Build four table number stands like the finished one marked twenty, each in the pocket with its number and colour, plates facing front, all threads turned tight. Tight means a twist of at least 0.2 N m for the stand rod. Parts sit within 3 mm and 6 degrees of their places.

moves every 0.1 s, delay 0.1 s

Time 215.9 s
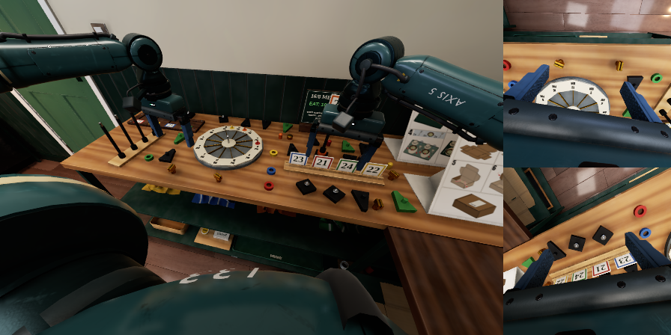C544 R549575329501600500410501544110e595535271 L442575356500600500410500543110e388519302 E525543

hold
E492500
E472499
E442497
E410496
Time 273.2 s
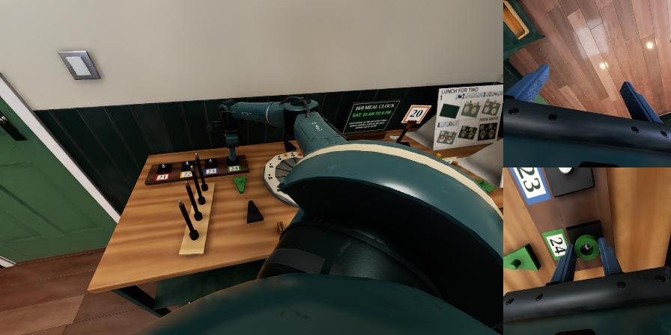C541 R478621405500600500482500598035e531550354 L378576181500600500449500414110e413554123 E447540

R500507500
R500502500
hold
hold
R500500500500500500518
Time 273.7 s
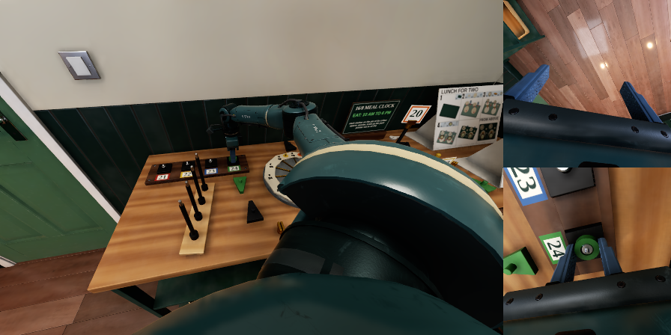C541 R478623405500600500482500598035e530551354 L378576181500600500449500414110e413554123 E447540

hold
hold
hold
hold
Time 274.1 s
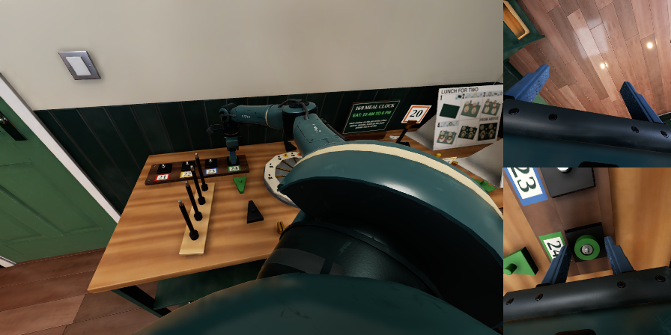C541 R478623405500600500482500598053e530551354 L378576181500600500449500414110e413554123 E447540

R500499500
R501492500
R503479499
R516474498500502500500
R537478496500504500500
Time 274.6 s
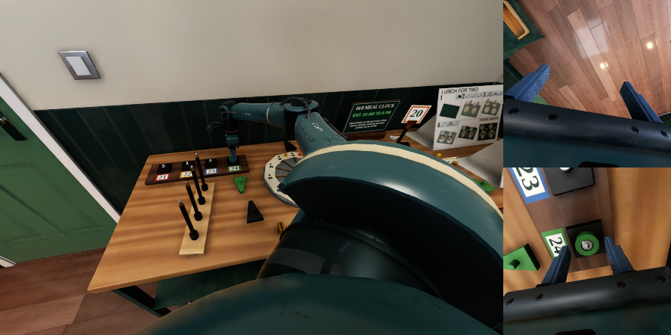C541 R479619405500600500482500598053e532550354 L378576181500600500449500414110e413554123 E447540

R552486494500505500500
R557491493500507500500
R558494492500508500500
R557495492500507500500
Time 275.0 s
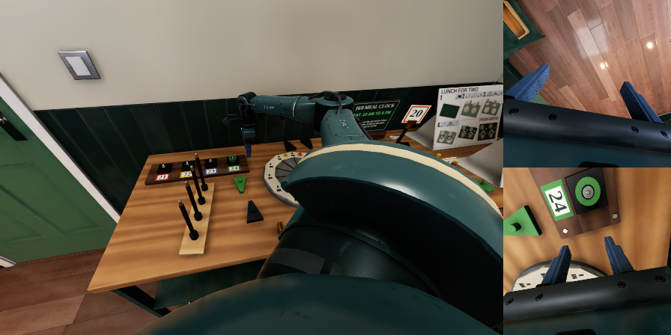C541 R499612402500600500490500599053e552546350 L378576181500600500449500414110e413554123 E447540

R558496493500507500500
R558496493499508499500
R558496493499508499500
R558495493500507500500e534498475
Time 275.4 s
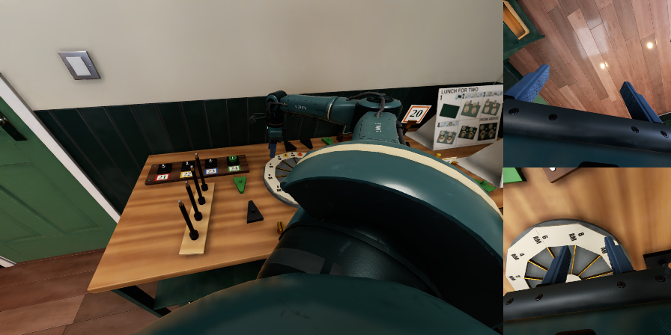C541 R524610399500600500501500600053e571544341 L378576181500600500449500414110e413554123 E447540

R557496492500506500500e531501474 Le500501500
R557498492500506500500
R557500493500505500500
R559501493499505499500
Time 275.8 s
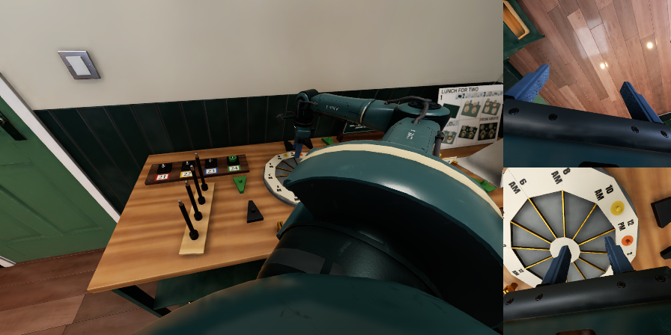C541 R549608395500600501511499599053e585544329 L378576181500600500449500414110e413554123 E447540

R558502493499506500500e518500478
R558505492500507500500e516502479
R557507492500508500500e513501482
R557507493500508499500e509500487
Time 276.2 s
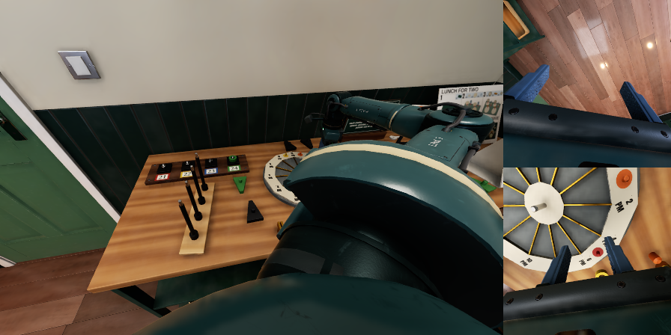C541 R575609391500600500520500598053e593543319 L378576181500600500449500414110e413554123 E447540

R556507493500507499500e508501489
R554509493500506500500e504503492
R545511495500505500500e502505496 Le500501500
R528513497500503500500
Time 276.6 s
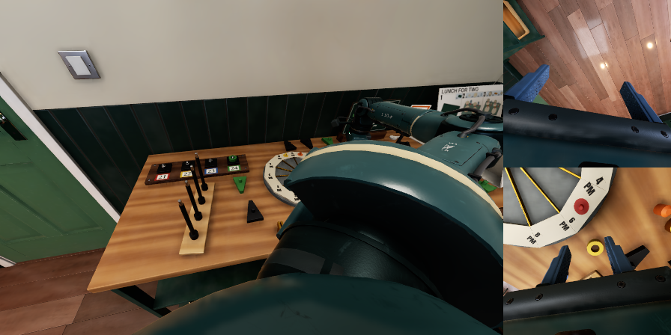C541 R600612388500600500531500595053e596544314 L378576181500600500449500414110e413554123 E447540

R513512499
R504506500
hold
hold
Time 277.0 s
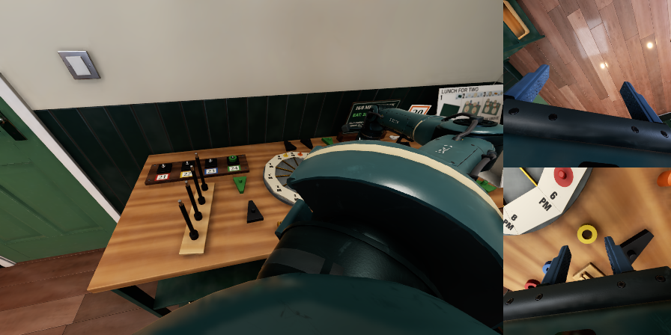C541 R608617387500600500533500594053e596546314 L378576181500600500449500414110e413554123 E447540

R498513501
R497526501
R498528501
R499522501
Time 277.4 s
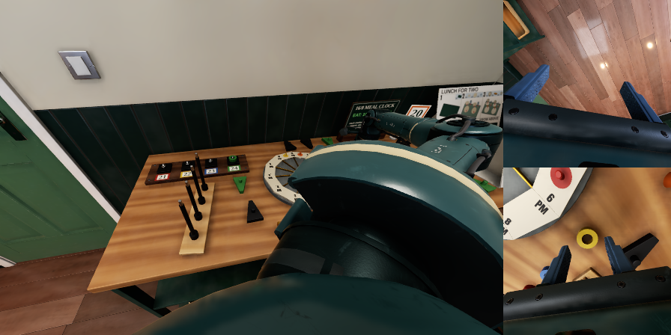C541 R607622387500600500533500594053e595547316 L378576181500600500449500414110e413554123 E447540

R500512501501500499500
R500504500
hold
hold
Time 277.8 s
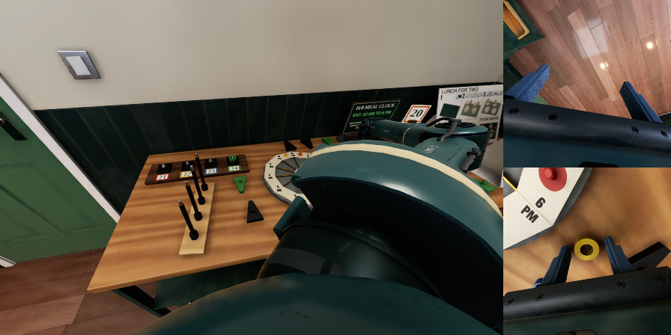C541 R607628387501600501533499594053e594549317 L378576181500600500449500414110e413554123 E447540

R500500500500500500469
hold
hold
hold
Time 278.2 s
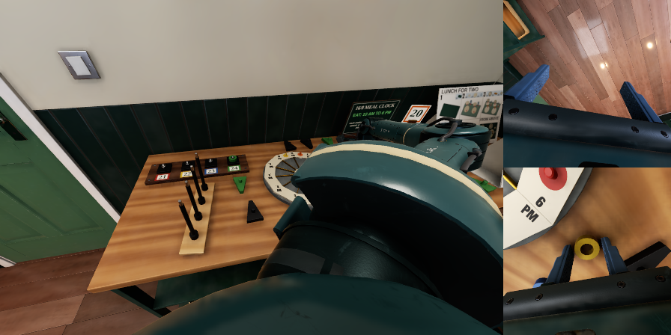C541 R607628387501600501533499594039e594549317 L378576181500600500449500414110e413554123 E447540

hold
hold
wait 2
R500483500e503497497
R497467500e506493492
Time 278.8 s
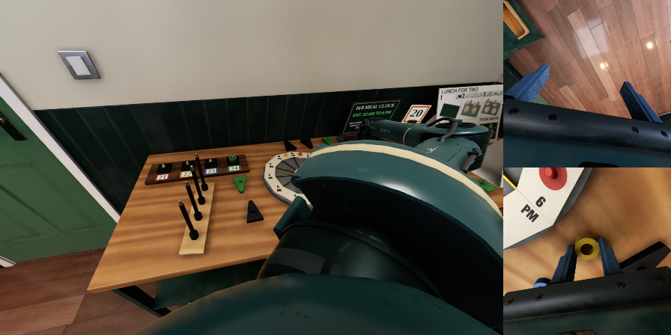C541 R607628387501600501533499594034e594549317 L378576181500600500449500414110e413554123 E447540

R484461500500499500500
R467463502499497500500
R452474504499496500500
R441486506500494500500e496496507
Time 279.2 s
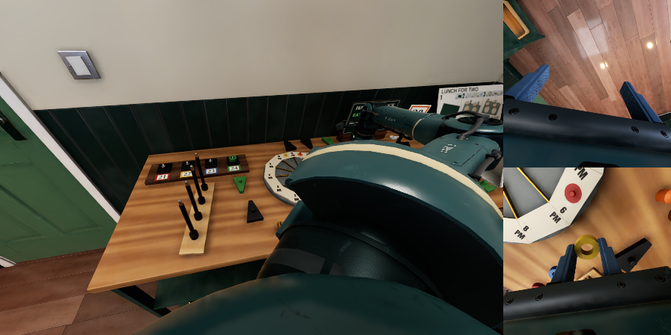C541 R600613388501600500531499595034e596544314 L378576181500600500449500414110e413554123 E447540

R436492506500493500500e493501512
R437493505500493501500e489501516
R437494505500493501500e487500519
R437496505499493500500e483501522
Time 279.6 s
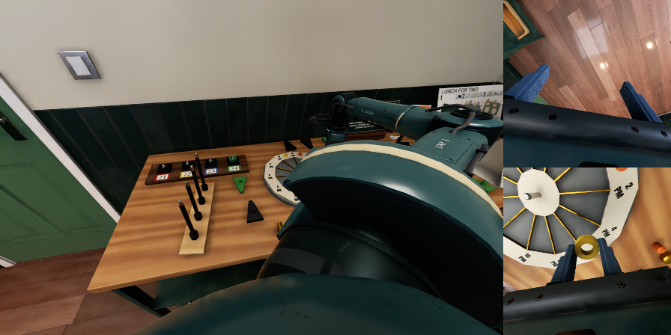C541 R573608391501600501522499598034e593543319 L378576181500600500449500414110e413554123 E447540

R436497505500494500500
R437500506500495501500
R438502505500494501500
R437503505500494500500
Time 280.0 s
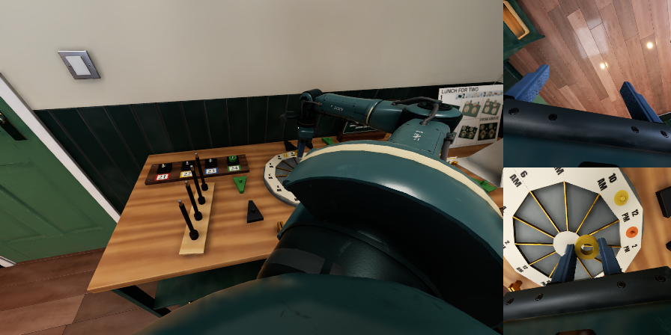C541 R545607393501600500513500599034e585543330 L378576181500600500449500414110e413554123 E447540

R437504505500494500500
R438504506500493500500
R439504505500493501500
R442503504500494501500
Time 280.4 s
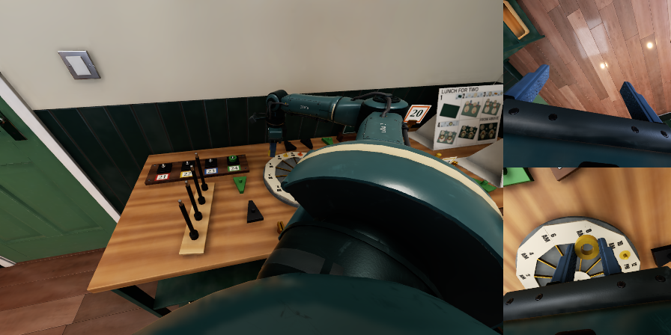C541 R518609396501600500503500600034e569544342 L378576181500600500449500414110e413554123 E447540

R454502504500495500500e466499516
R468502503501496500500
R484500502
R496500500
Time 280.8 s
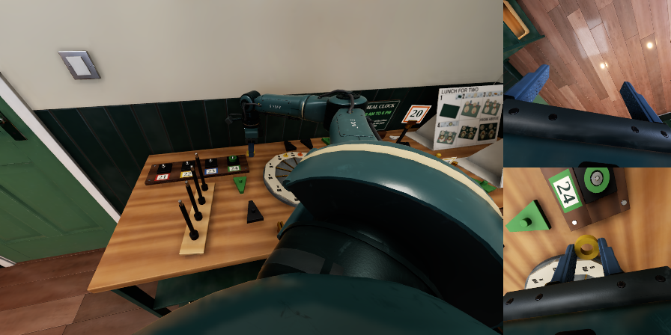C541 R497610398500600500495500600034e554545349 L378576181500600500449500414110e413554123 E447540

hold
hold
B501501500
B504505500
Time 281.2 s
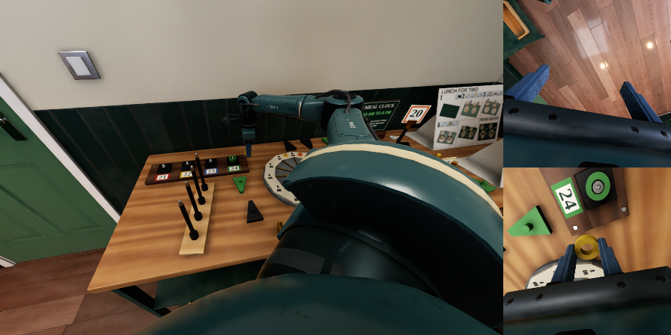C541 R496610398500600501495499600034e553545350 L378576181500600500449500414110e413554123 E447540

B511511500
B518519500
B524526500
B527530500
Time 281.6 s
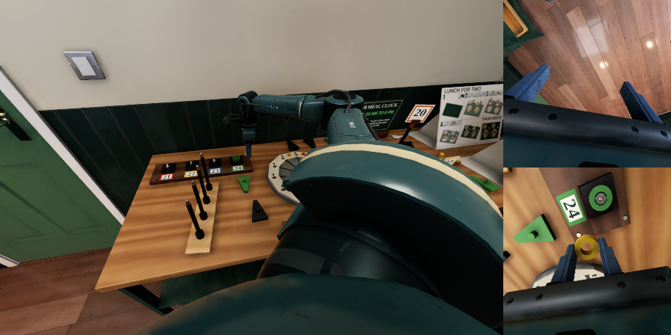C541 R496610398500600500495500600034e553545350 L378576181499600500449500414110e413554123 E447540

B528530500
B527529500
B523525500
B517519500
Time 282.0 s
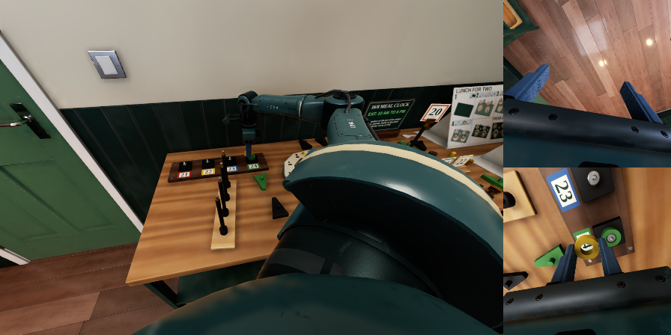C541 R496610398500600500495500600034e554545350 L378576181500600500449500414110e413554123 E447540

B510511500
hold
hold
hold
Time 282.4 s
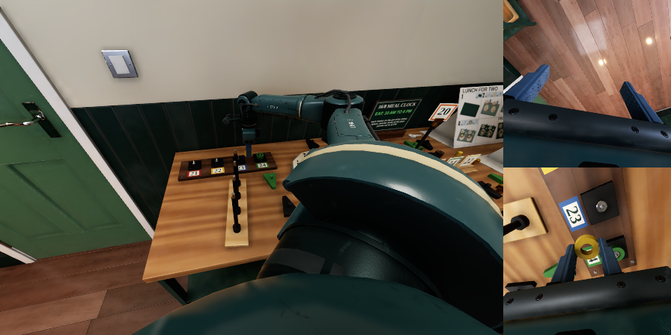C541 R496610398500600501495499600034e554545350 L378576181500600500449500414110e414554123 E447540

hold
hold
hold
R485501501500498500500
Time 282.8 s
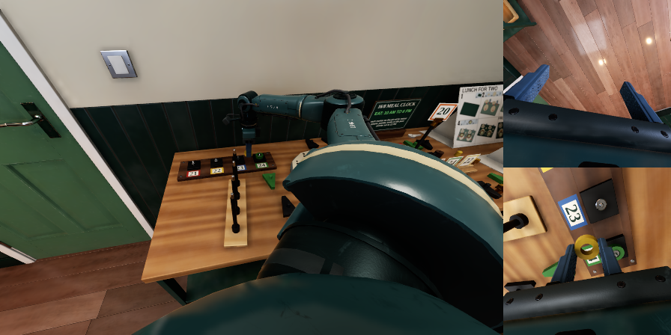C541 R496610398500600500495500600034e554545350 L378576181500600500449500414110e413554123 E447540

R468502502500496500500
R454503504500495500500
R446504505500494500500
R444505504500494500500
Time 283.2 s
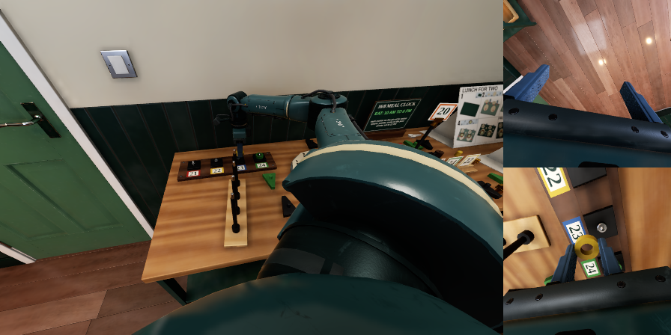C541 R484611399500600500490500600034e543546353 L378576181500600500449500414110e413554123 E447540

R446505503500494500500
R460508503
R476510502
R490507502501499501500
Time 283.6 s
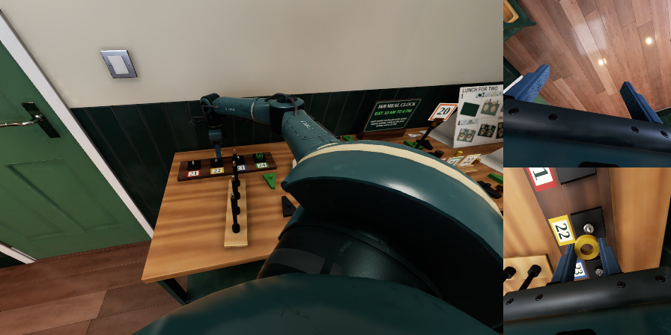C541 R463614401501600500482501598034e520549353 L378576181500600500449500414110e413554123 E447540

hold
R500500500
hold
R500501500
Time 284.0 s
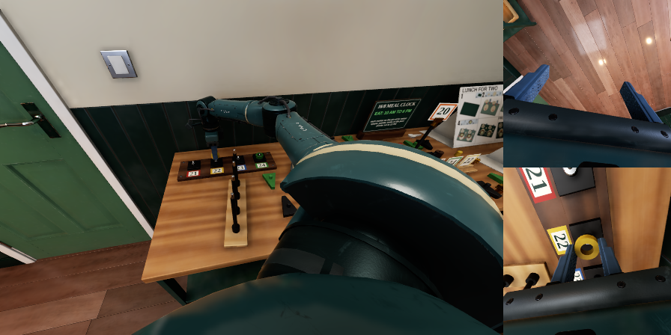C541 R460615401500600500482499598034e517550353 L378576181500600500449500414110e413554123 E447540

R501504501
R501508501
R500511501
R499512500
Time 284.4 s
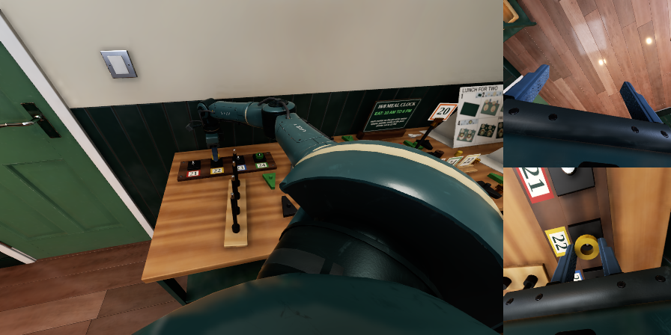C541 R460618402500600500482500598034e516550353 L378576181500600500449500414110e413554123 E447540

R500513500
R500512500
R500508500
hold
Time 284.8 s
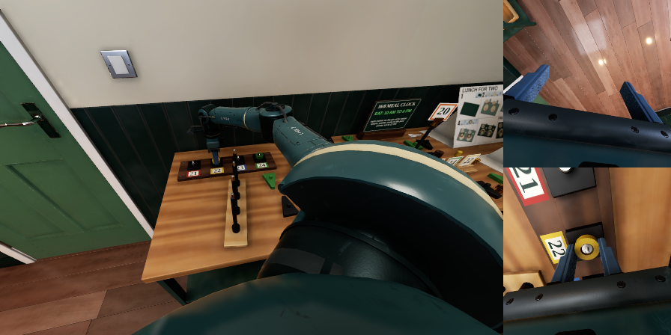C541 R460623401500600500482500598034e515553352 L378576181500600500449500414110e413554123 E447540

hold
hold
R500500500500500500519
hold
hold
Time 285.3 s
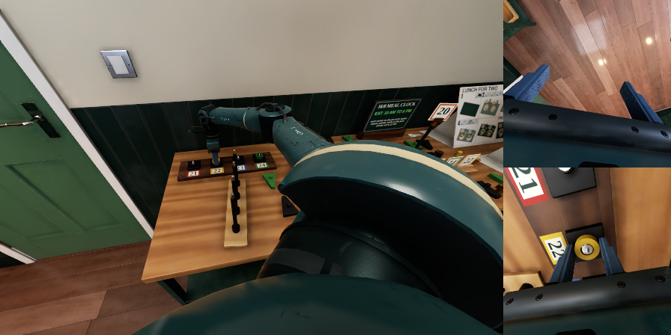C541 R460623401500600500482500598042e515553352 L378576181500600500449500414110e413554123 E447540

hold
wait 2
R501497500
R503484500
R508471499500501500500
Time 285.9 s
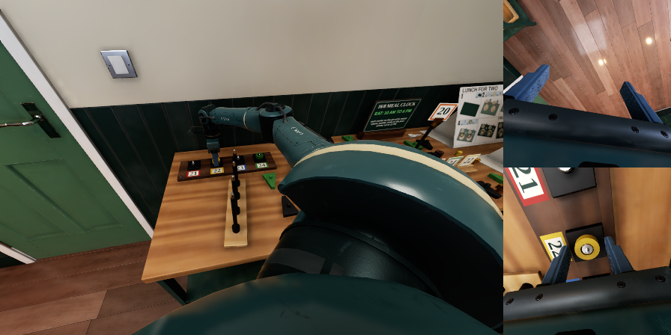C541 R460623401500600500481500598052e515553352 L378576181500600500449500414110e413554123 E447540

R524466495499507500500
R541467492499513500500
R552470491500516500500
R555474489500517500500
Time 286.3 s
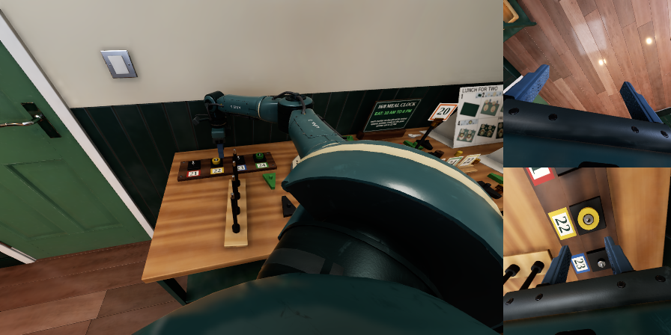C541 R470609400500600500492500600052e530547354 L378576181500600500449500414110e413554123 E447540

R558481489499516500500
R559490489499514499500
R560498489499513499500
R560503488499514500500
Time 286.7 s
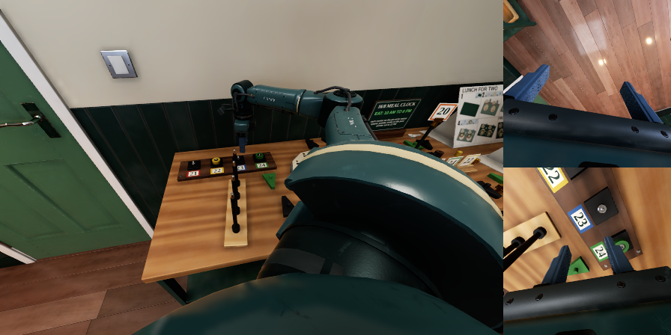C541 R495601394500600500515500599052e555544349 L378576181500600500449500414110e413554123 E447540

R560504488500516500500
R560505489500518500500
R560505489499519500500e540502469 Le500501500
R561506488499519500500e536503466
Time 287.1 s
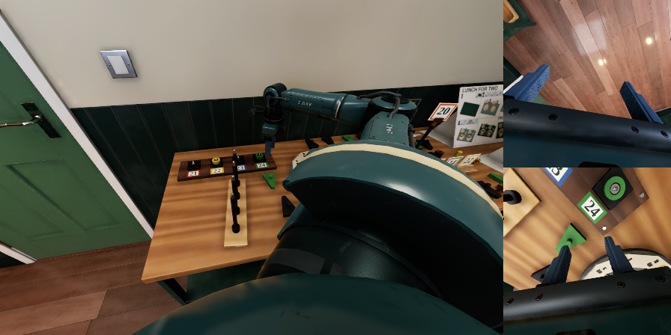C541 R521602389500600501538500592052e576544337 L378576181500600500449500414110e413554123 E447540

R560506488500518500500e533502466
R560505489500518499500e529501465
R561505488499518499500e525501466
R560505489499518500500e522501466
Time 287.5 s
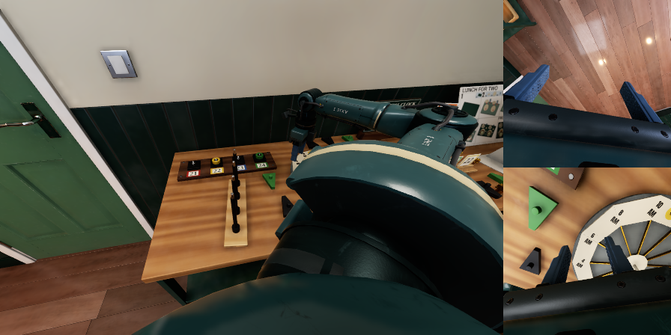C541 R547604384500600501563500578052e591545322 L378576181500600500449500414110e413554123 E447540

R561505489500518500500e519501467
R560505488500518500500e516499469
R560505488500518500500e513500471
R561505489500518500500e510501475
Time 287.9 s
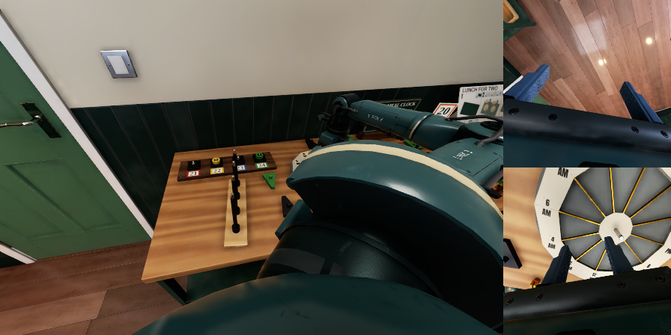C541 R574606378499600500581500558052e599545307 L378576181500600500449500414110e413554123 E447540

R559506489500518500500e507501481
R559506489500518499500e505502485
R559506489500517499500e504502488
R560507488500517500500e502504491
